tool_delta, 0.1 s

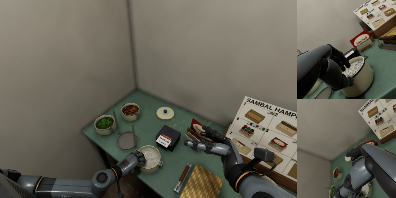R 141 379 264, -74 19 64, 66 41 63, 96, tips 17 -13 122, 29 106 123, 6 107 125, -18 107 121. L -60 745 355, 42 84 36, -57 55 -61, 26, tips 17 -25 124, 25 -68 125, 6 -68 124, -14 -68 121. Base. Camera 1627, -2 65 76, 100 3 0

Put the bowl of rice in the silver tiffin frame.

R500500500 L499509514500500500501t500500500i500500500m500501500r500500500
